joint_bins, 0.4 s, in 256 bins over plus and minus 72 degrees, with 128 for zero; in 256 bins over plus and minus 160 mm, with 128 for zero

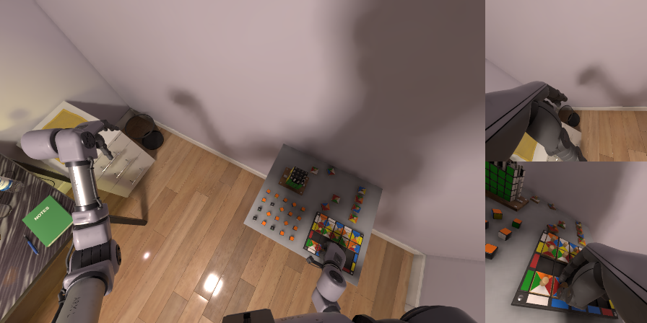R joints -50 5 91 -60 -33 108, 98 -355 30, 3 0 -100, 59 -81 2, 9, tips 15 33 124, 21 56 125, 5 57 125, -12 43 56, -28 39 51. L joints 25 25 93 25 -81 1, 592 424 338, 0 0 -100, -100 0 0, 96, tips 15 12 123, 26 -105 124, 5 -106 125, -16 -106 122, -40 -102 103. Torso joints 719. Base. Camera 215 -8 946, 36 -5 -93, -14 -99 0

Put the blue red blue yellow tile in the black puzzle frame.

124 129 136 134 127 119 74 128 124 128 129 134 128 128 134 128 128 127 135 128 127 133 128 128 128 128 128 128 255 128 128 128 128 128 128 128 128 128 128 128 128 128 128 128 128 128 128 128
